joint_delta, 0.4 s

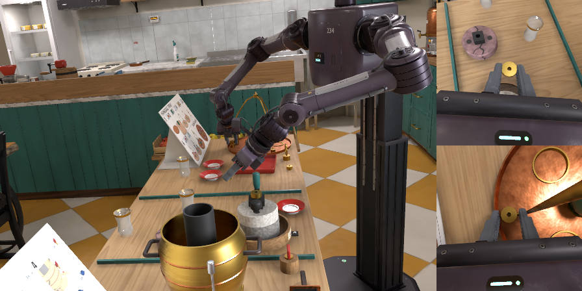R joints 36 78 -76 79 -67 -28 37, 265 -611 35, -27 -42 -86, -84 55 0, 31. L joints 70 58 -91 98 -29 -4 -104, 592 153 192, 49 -51 -71, -72 -70 0, 23. Torso joints 817. Base. Camera 1009 1233 651, -33 -90 -30, -92 37 -10

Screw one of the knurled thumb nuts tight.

R492515492529530484459485 L500499500499500500500490 B500500500
